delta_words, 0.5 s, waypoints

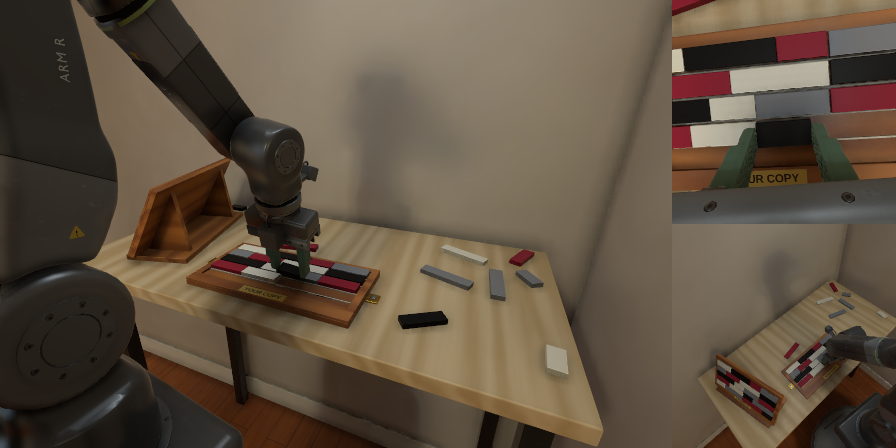R -82 289 530, 4 95 30, 92 9 -39, 48. Base. Camera 342, 0 37 93, 100 0 0

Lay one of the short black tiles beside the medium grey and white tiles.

R down 4 away 1 tipaway 0 close 9 B500500500
